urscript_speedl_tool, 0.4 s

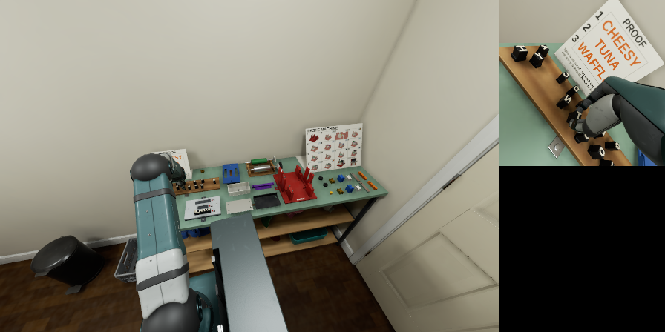R -402 759 680, 4 100 2, -40 0 92, 5, tips 16 31 124, 16 58 126, 7 44 70. Base. Head -105 41. Camera 797, 0 66 75, 100 0 0

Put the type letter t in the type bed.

speedl(in_tool([-0.041, -0.040, -0.080, 0.00, 0.00, 0.07]), a=5)
rq_move(255)
set_thumb([0.000, 0.000, 0.000])
set_index([0.000, 0.000, 0.000])
set_middle([0.000, 0.000, 0.000])
set_base([0.000, 0.000, 0.000])
set_head([0.00, 0.00])
